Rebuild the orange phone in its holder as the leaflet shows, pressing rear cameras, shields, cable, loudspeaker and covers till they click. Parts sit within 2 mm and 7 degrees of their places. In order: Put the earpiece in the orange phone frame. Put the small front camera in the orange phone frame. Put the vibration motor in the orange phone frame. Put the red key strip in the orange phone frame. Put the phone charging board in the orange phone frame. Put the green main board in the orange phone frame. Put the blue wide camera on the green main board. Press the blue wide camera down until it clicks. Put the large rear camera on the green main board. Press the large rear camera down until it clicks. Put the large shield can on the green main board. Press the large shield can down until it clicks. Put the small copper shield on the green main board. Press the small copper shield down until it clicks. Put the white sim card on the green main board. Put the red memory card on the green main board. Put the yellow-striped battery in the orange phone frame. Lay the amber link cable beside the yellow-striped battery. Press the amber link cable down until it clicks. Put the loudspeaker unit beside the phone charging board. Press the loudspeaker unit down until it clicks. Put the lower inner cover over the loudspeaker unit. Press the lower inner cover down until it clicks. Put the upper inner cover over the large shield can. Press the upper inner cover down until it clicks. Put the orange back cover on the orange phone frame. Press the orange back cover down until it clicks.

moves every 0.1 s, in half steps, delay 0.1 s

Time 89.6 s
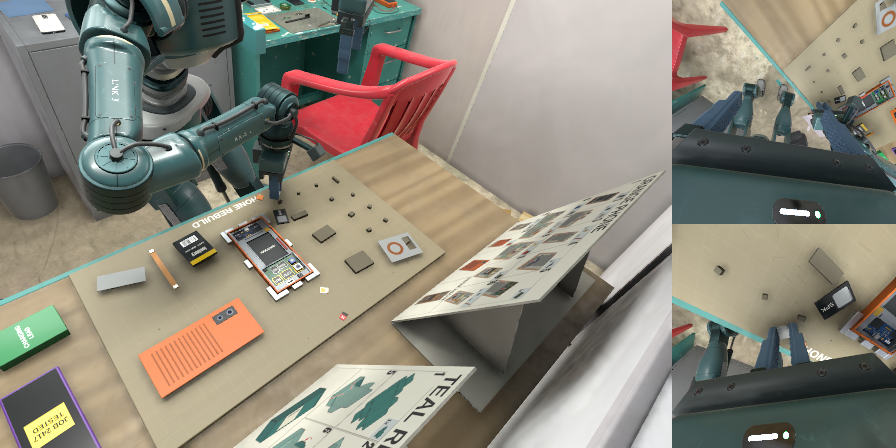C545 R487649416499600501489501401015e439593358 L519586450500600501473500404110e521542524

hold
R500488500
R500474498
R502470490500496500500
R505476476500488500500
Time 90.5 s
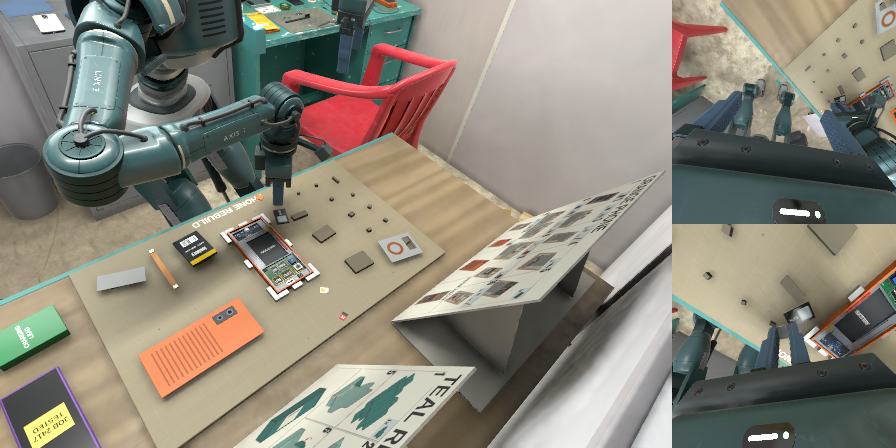C545 R490643402499600501511501401015e433587355 L519586450500600500473500404110e521542524

R524500373500446500500
R524500375500446500500
R522502381498448498500
R520504397498454498500
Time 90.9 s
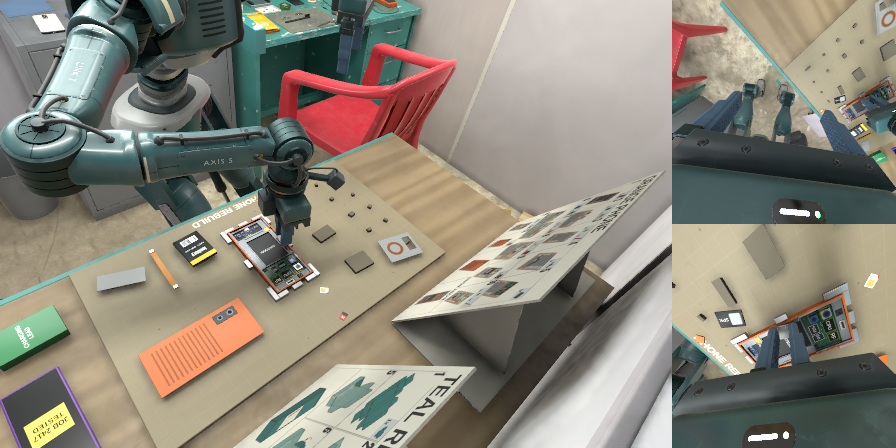C545 R495643375498600501547502412015e424582353 L519586450500600500473500404110e521542524

R512508428498468500500
R507512460498482500500
R505514484498492500500
R502512496
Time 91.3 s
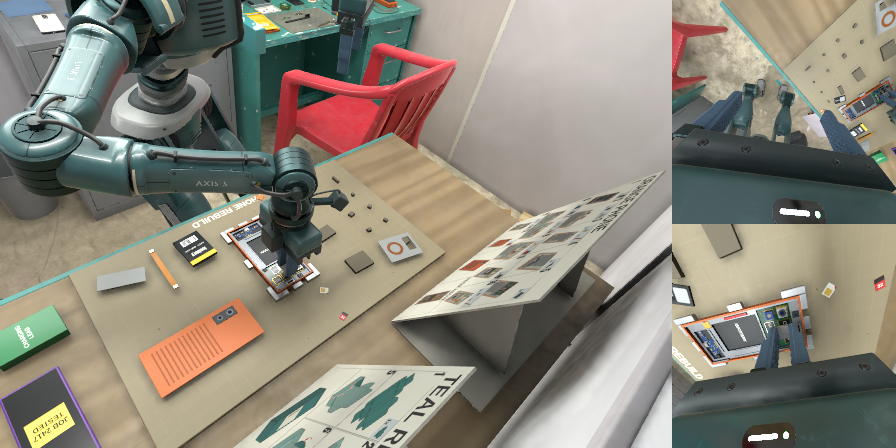C545 R497645361499600500564501423015e423581353 L519586450500600500473500404110e521542524

hold
R500502502
hold
hold
hold
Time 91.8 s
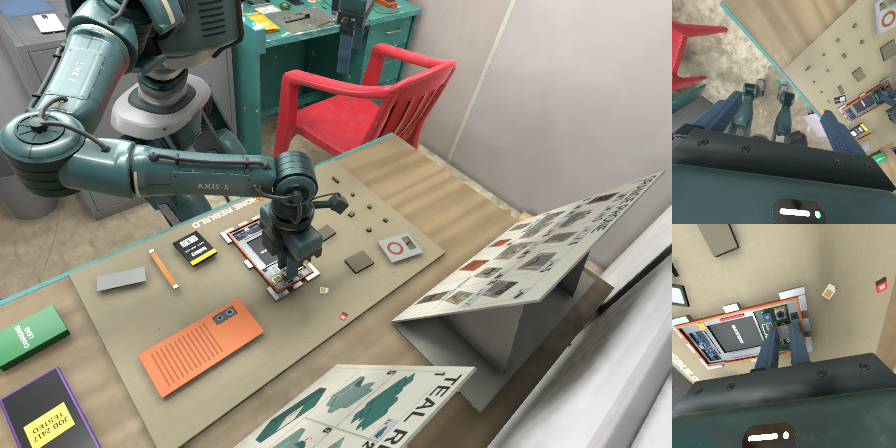C545 R497646361499600500564501424015e424582353 L519586450500600501473500404110e521542524

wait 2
R500502500
R500504500500498500500
R500506500
R500506500
R500506500
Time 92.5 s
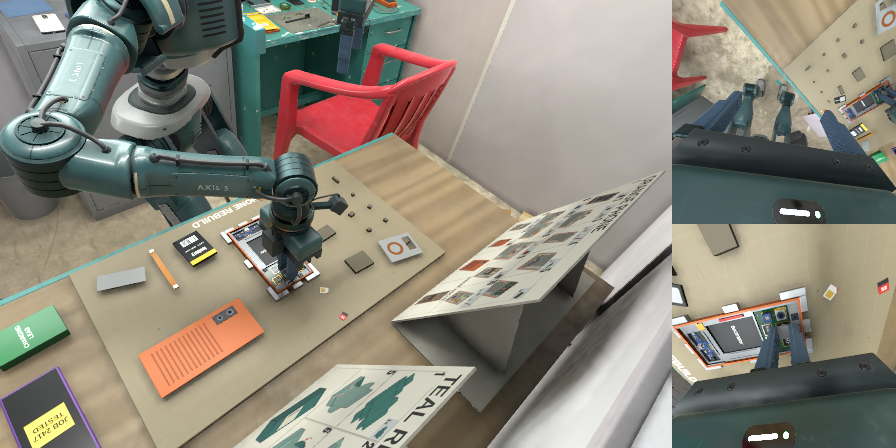C545 R497647361499600500565501424015e424582353 L519586450500600501473500404110e521542524

R500504500
hold
hold
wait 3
R500500500500500500510
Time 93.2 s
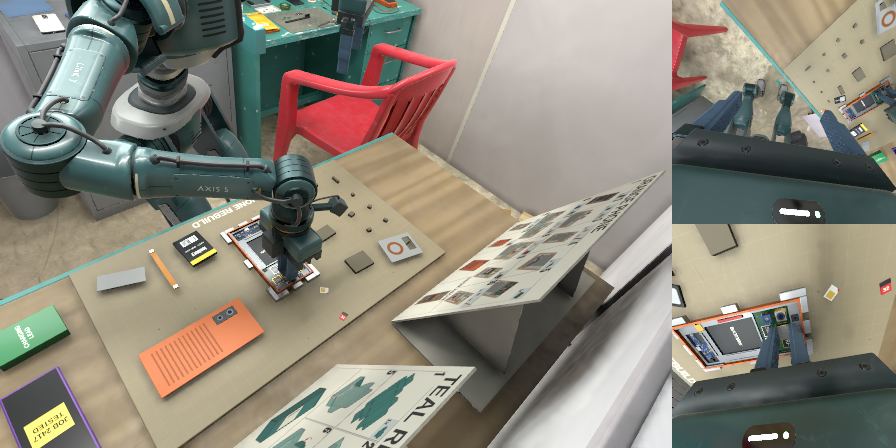C545 R497647361499600500565501424015e424582353 L519586450500600501473500404110e521542524

R500500500500500500504
hold
hold
hold
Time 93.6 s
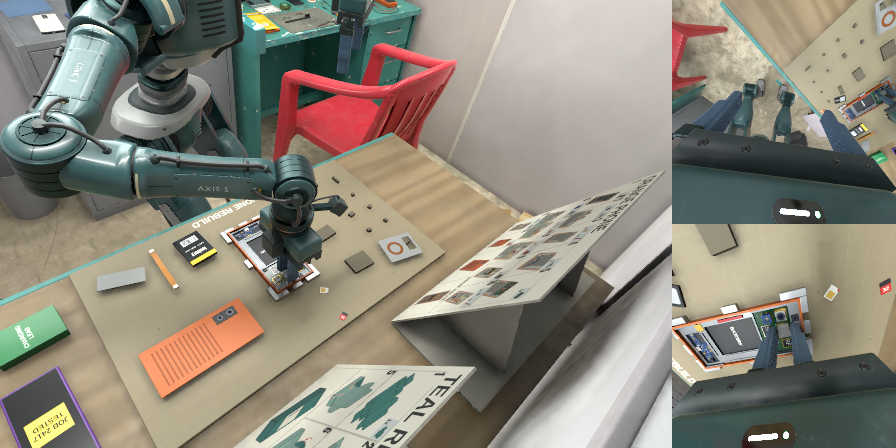C545 R497647361499600500565501424019e424582353 L519586450500600501473500404110e521542524

hold
R500498500
R500496500
R500496502
R498498502
hold
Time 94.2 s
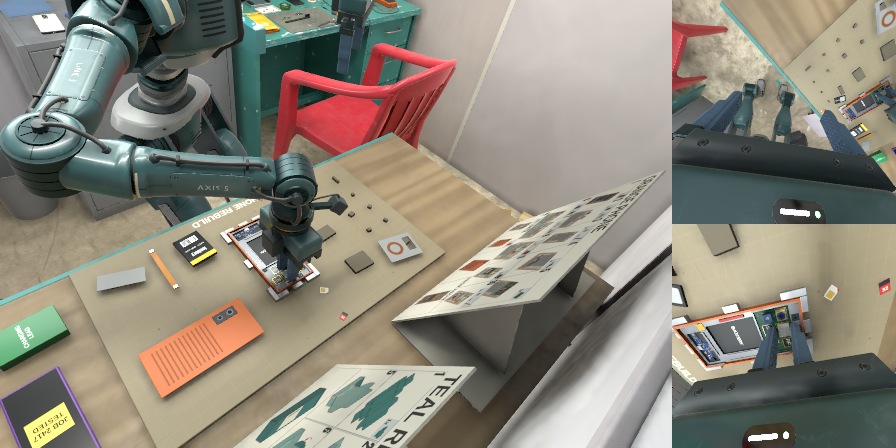C545 R497647362499600500565501424019e424582353 L519586450500600501473500404110e521542524

hold
R500500500500500500494
hold
R500500500500500500494
R500500500500500500496
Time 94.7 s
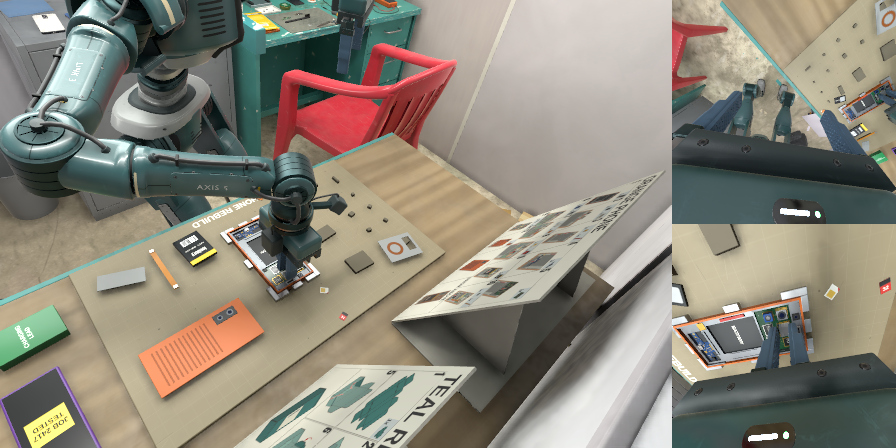C545 R497647362499600500565501424013e423582353 L519586450500600501473500404110e521542524

hold
R500500500500500500497
hold
hold
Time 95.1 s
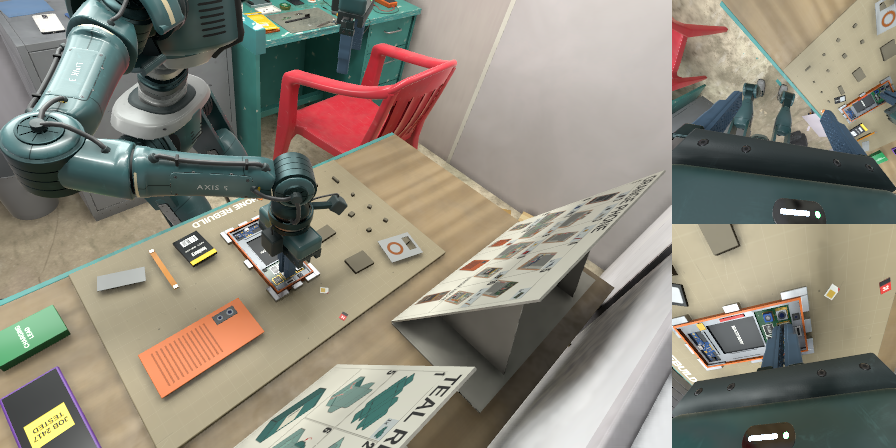C545 R497647362499600500565501424000e423582353 L519586450500600501473500404110e521542524

R500502500
R500504500
R500508500
R500510500
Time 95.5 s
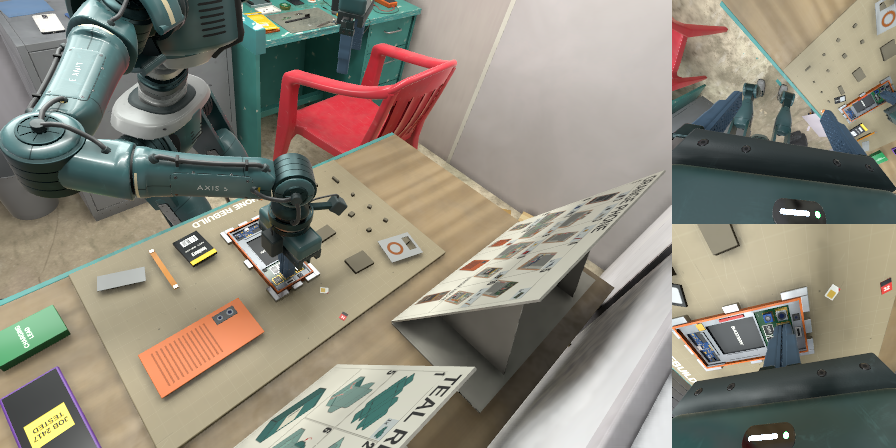C545 R497647362499600500565501424000e423582353 L519586450500600501473500404110e521542524

R500512500
R500516500
R500520500
hold
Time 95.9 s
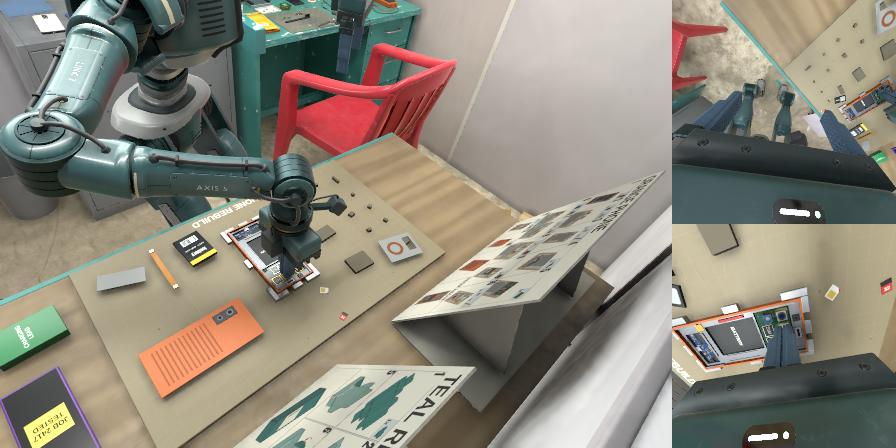C545 R497648362499600500565500424000e424582353 L519585450500600500473500404110e521542524

R500520500
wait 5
R500504500
R500488502
R496476510502496500500
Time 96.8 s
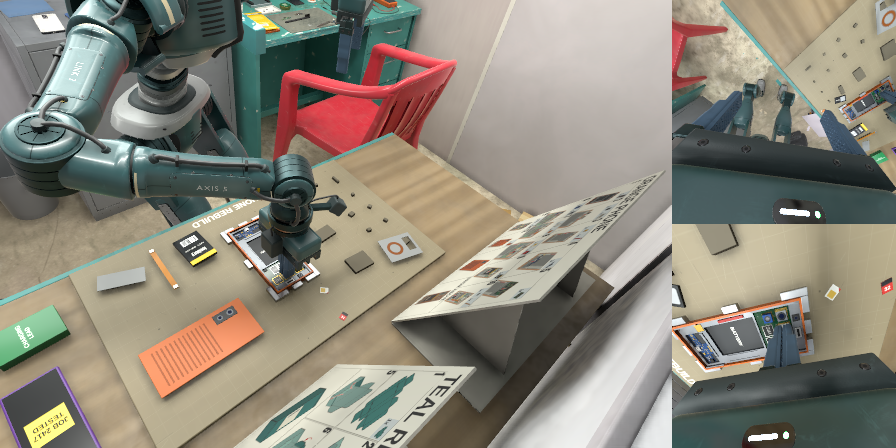C545 R497648362499600500565501424000e424582353 L519586450500600500473500404110e521542524

R491470524500490500523
R480480553500480500500
R471490581500468500500e488486498
R465498603500458500500
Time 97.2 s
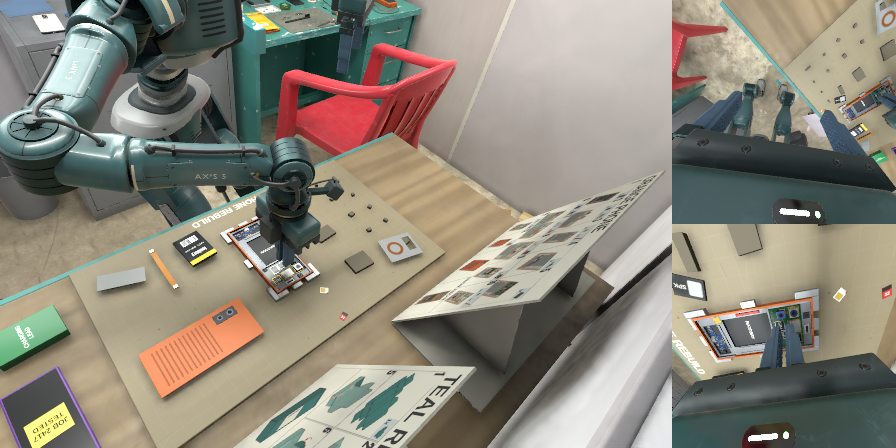C545 R495643367499600500571501429011e422581353 L519585450500600501473500404110e521542524

R460498613500454500500
R458502617500452500500
R458502615500452500500
R462506609502456500500
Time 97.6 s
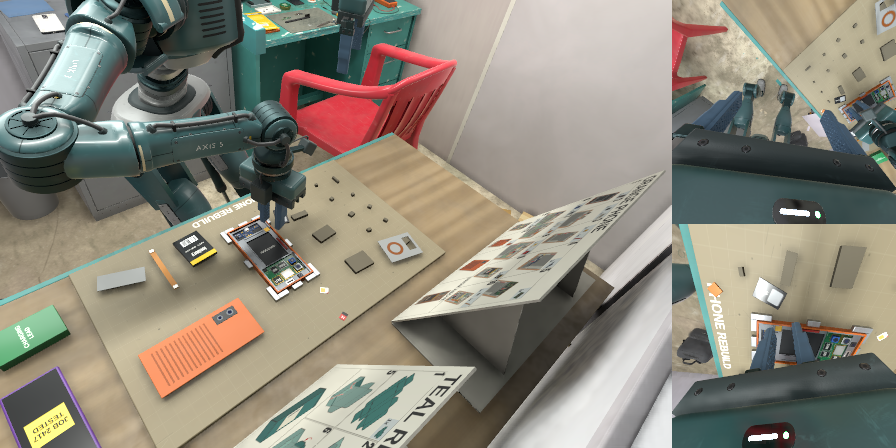C545 R487642390499600499590500456023e422581353 L519585450500600501473500404110e521542524

R467510595502462502500
R476516565500474502500
R487520536500486500500
R496520514502494500500
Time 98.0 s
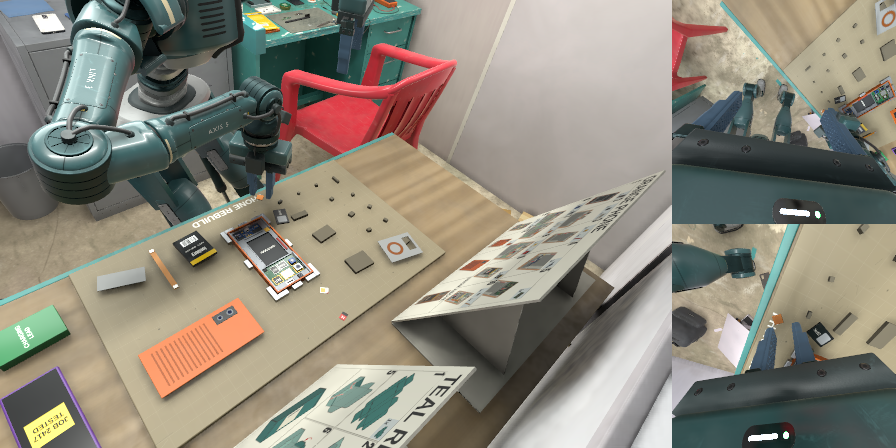C545 R479645411499600499598501483023e430587355 L519586450500600501473500404110e521542524

R498516506
hold
hold
hold
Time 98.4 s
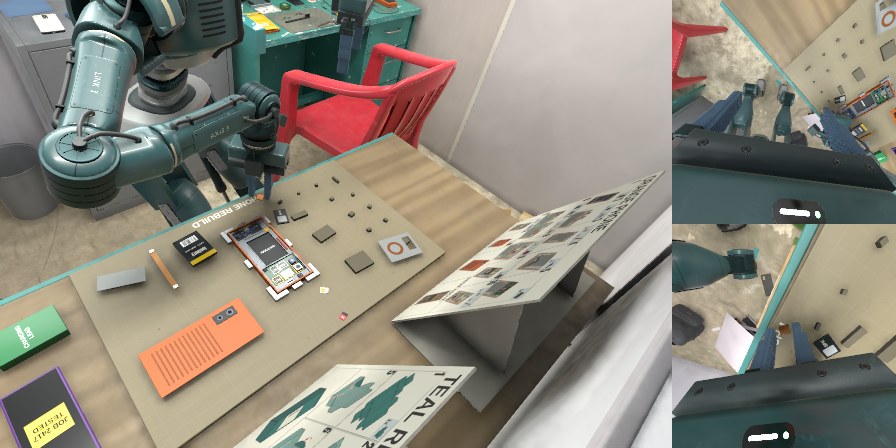C545 R479647412499600500599501484023e430587355 L519586450500600501473500404110e521542524

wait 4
R500504500
R500508500
R500510500
R500508500
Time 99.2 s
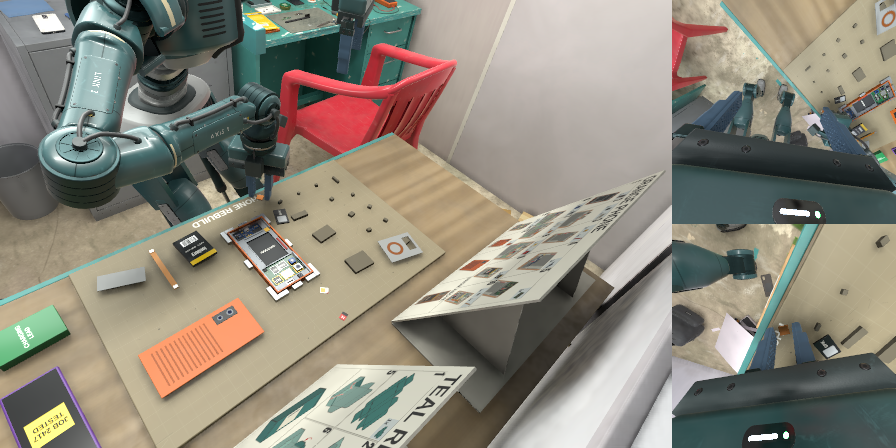C545 R479648412499600500599501484023e430588355 L519586450500600501473500404110e521542524

R500506500
hold
hold
R500502500500500500494
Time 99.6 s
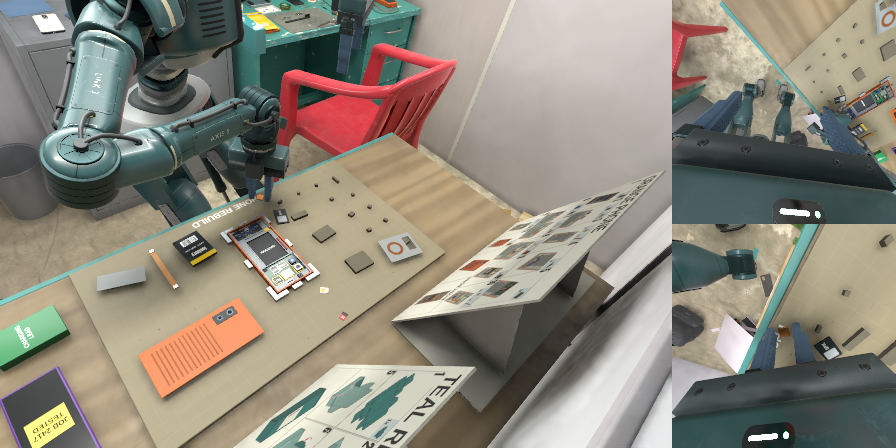C545 R479649412499600500599501484023e430588355 L519585450500600500473500404110e521542524

hold
R498502500500500502494
hold
R500502498500500500495
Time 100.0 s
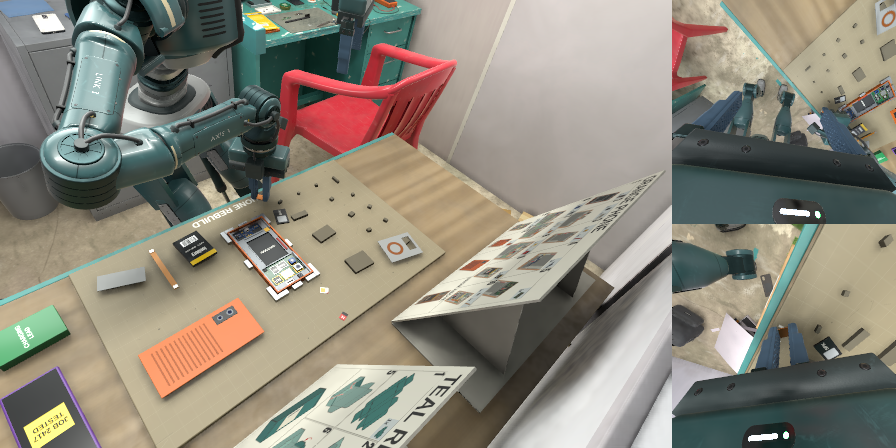C545 R479649412499600500599501484014e430588355 L519586450500600501473500404110e521542524

hold
hold
R498502500
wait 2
R500488500
R500474498
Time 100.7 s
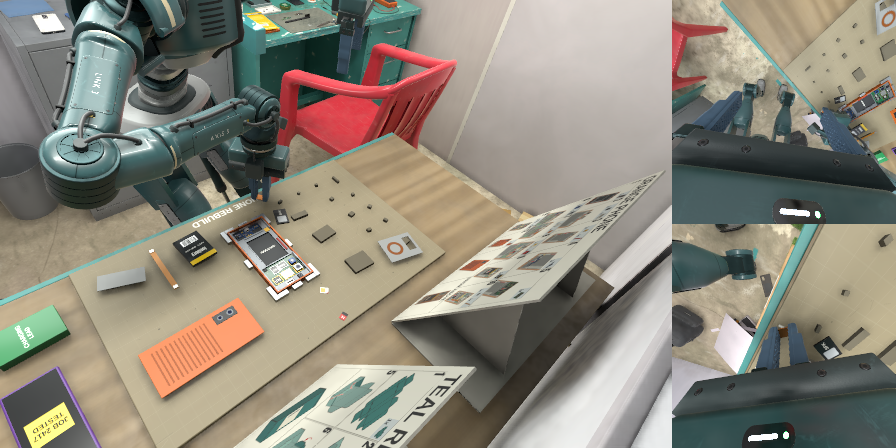C545 R479649412500600500599500484013e430588355 L519586450500600501473500404110e521542524

R502470490500504500500
R507476476500510500500
R516484445500522502500
R523490413500534500500
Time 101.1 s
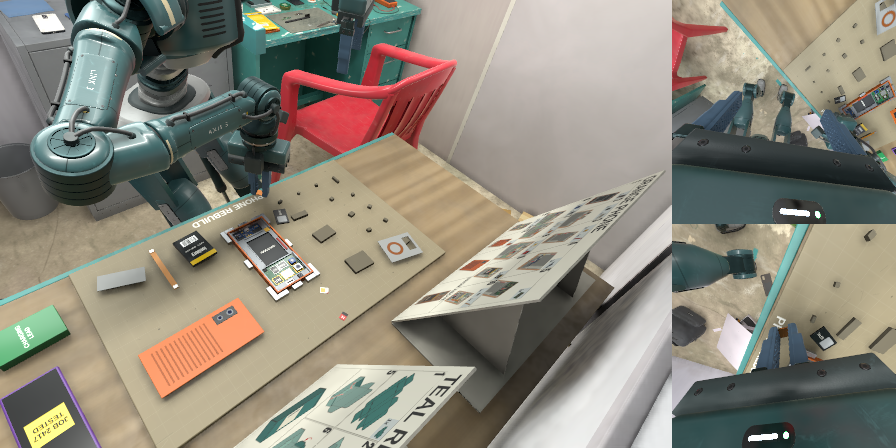C545 R480644409499600500598501481013e429585354 L519586450500600501473500404110e521542524

R528496389500542500500
R532498377500546500500
R534500373500546500500
R532500375498546500500
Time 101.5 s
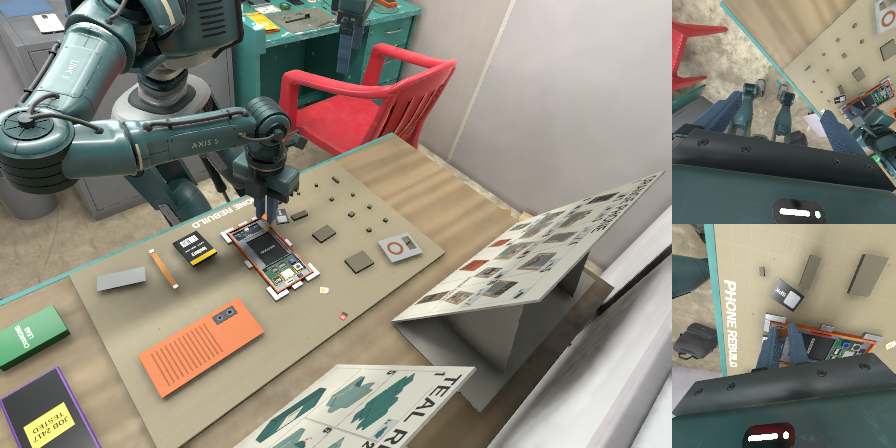C545 R485642388498600501589502454013e420580353 L519585450500600500473500404110e521542524

R528502383498544500500
R527504397498540498500
R520510429498528498500
R511514462498514500500
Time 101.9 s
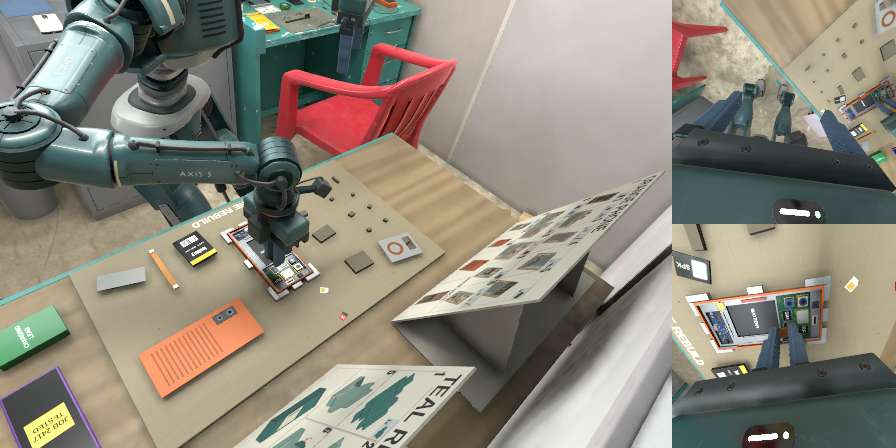C545 R492643363499600501570502428013e418579353 L519586450500600500473500404110e521542524

R504514486
R500510496500502500500
R500506500
hold
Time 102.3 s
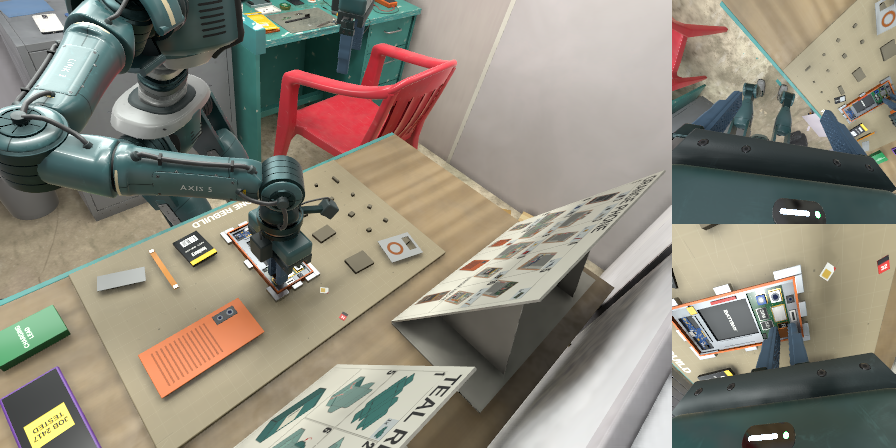C545 R493646358499600500565501424013e419580353 L519586450500600501473500404110e521542524

hold
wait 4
R500502500
R500506500500498500500
R500508500
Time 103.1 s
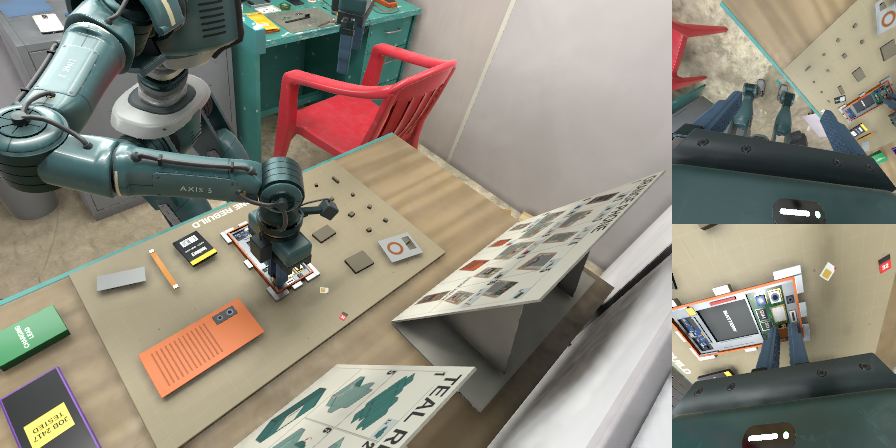C545 R493646358499600500565501424013e419580353 L519586450500600501473500404110e521542524

R500506500
R500504500
R500504500
hold
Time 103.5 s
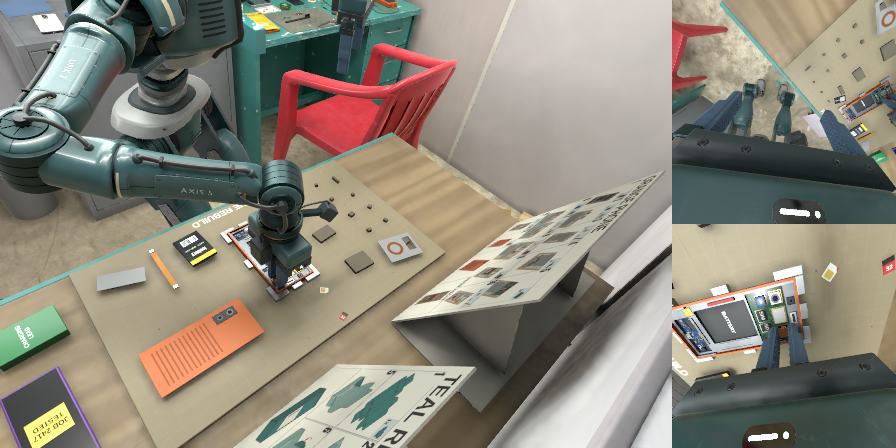C545 R493647358499600501565501424013e420580353 L519586450500600501473500404110e521542524

hold
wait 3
R500500500500500500510
R500500500500500500504
hold
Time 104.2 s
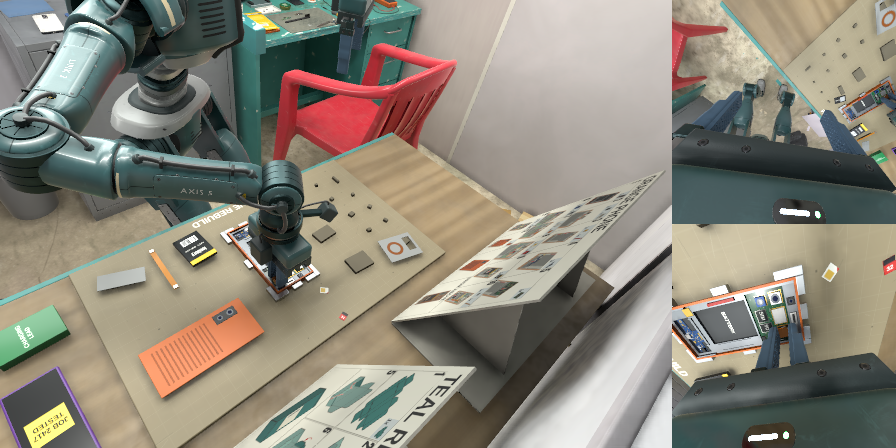C545 R493647358499600500565501424018e420580353 L519586450500600501473500404110e521542524

hold
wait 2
R500498500
R500496500
R498496502
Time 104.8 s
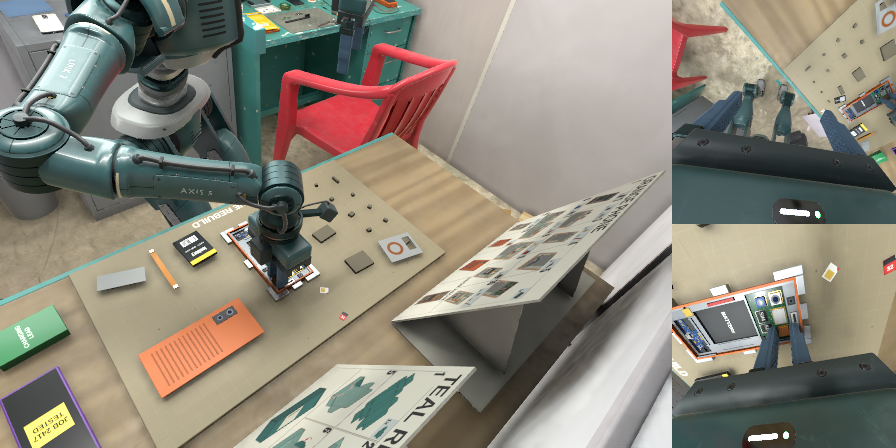C545 R493647358499600500565501424017e419580353 L519586450500600501473500404110e521542524

R496498502
hold
hold
R500500500500500500494
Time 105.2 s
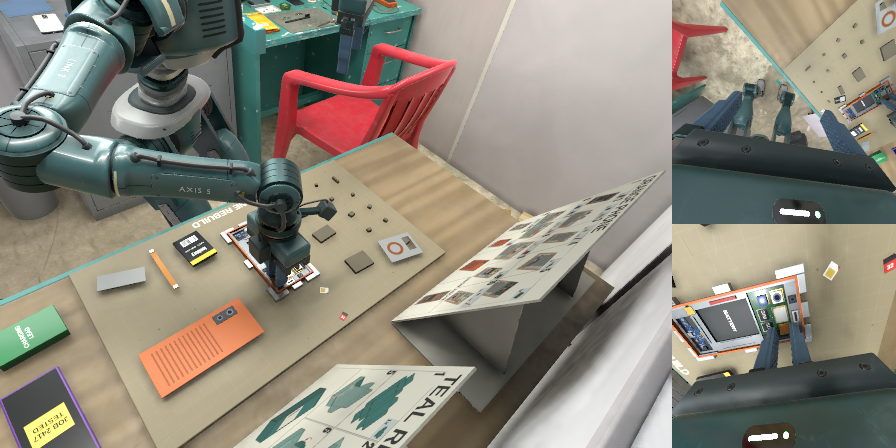C545 R493647358499600500565501424017e419580353 L519586450500600501473500404110e521542524

hold
R500500500500500500496
hold
R500500500500500500497
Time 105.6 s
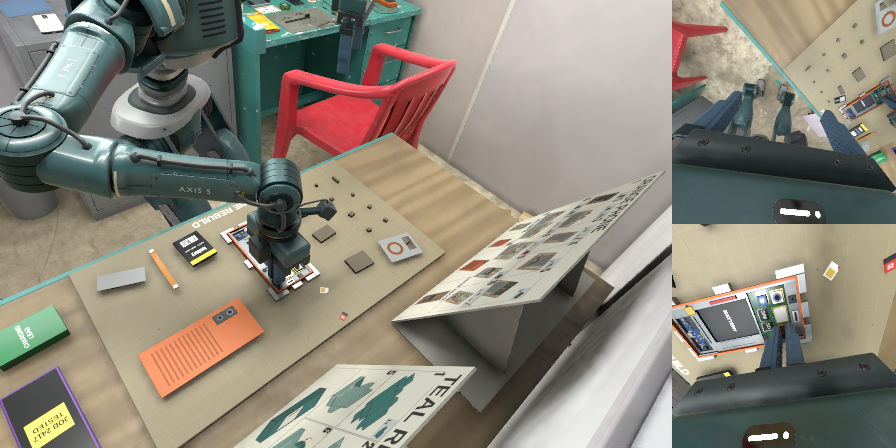C545 R493647358499600500565501424006e419580353 L519586450500600501473500404110e521542524

hold
hold
R500504500
R500508500
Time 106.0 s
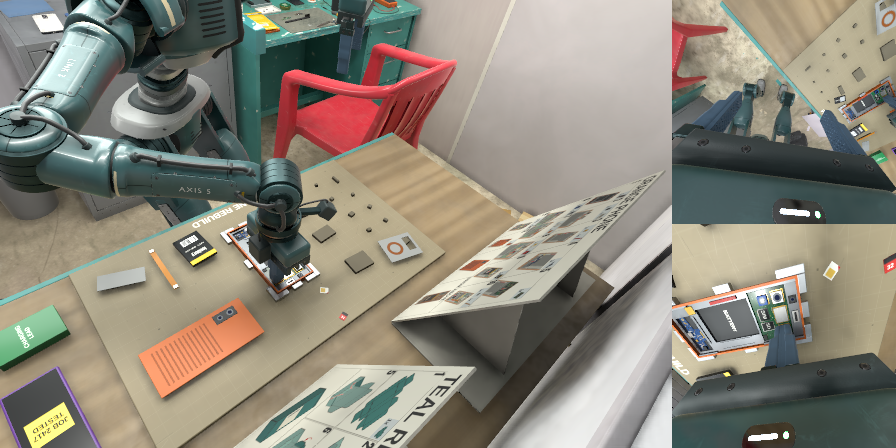C545 R493647358499600500565501424000e419580353 L519586450500600501473500404110e521542524

R500510500
R500512500
R500516500e504498500
R500520500e504500500
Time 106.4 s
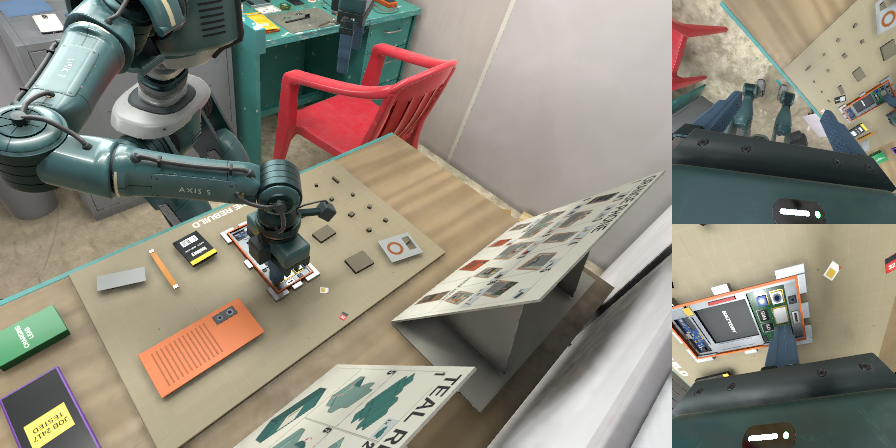C545 R493647358499600500565501424000e419580353 L519585450500600500473500404110e521542524

Re504502500
R500520500
hold
hold
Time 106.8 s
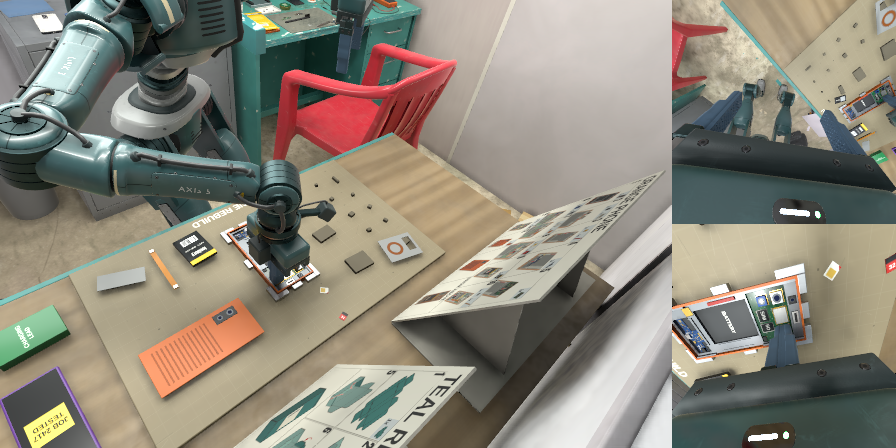C545 R493648358499600500565500424000e419579353 L519585450500600500473500404110e521542524

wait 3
R500504500
R502490500
R514478498500510498500
R528472497500524494500
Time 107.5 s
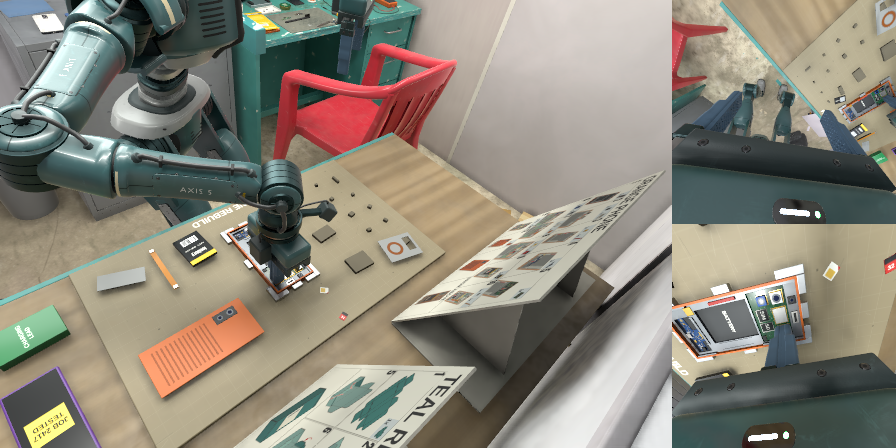C545 R493646358499600500565501424000e419579353 L520586450500600501474501404110e521542524

R554480494502544490500
R576490489504562486500
R588500487505570484500
R582506489507568484500
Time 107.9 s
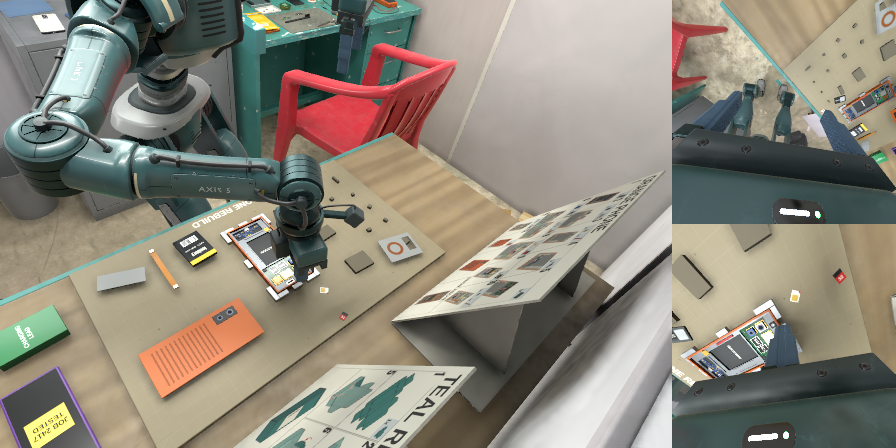C545 R508643356509600501527498404000e428583354 L519585450500600501473500404110e521542524

R564514492506552486500
R540520493504534490500
R518520497e512504502
R506514498500504498500e504498500
